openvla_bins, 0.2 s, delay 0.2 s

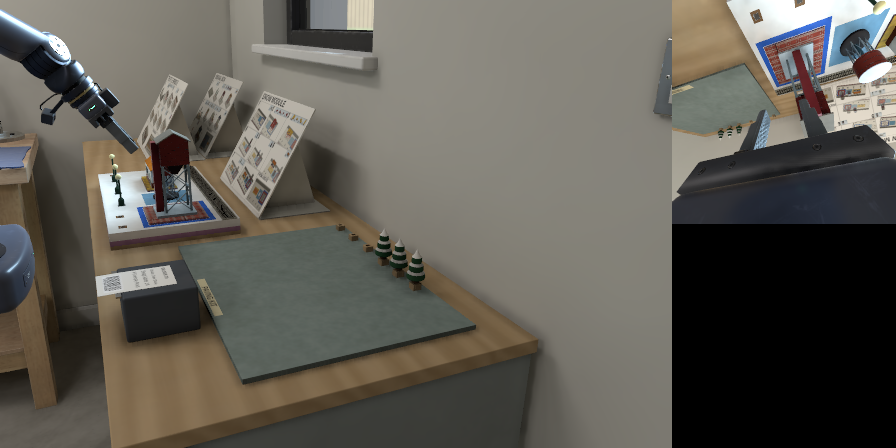R -433 -167 1181, 54 68 49, -41 -30 86, 45. Base. Camera 452, 1 -94 -33

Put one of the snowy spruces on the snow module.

166 137 108 129 127 126 104 128 128 128
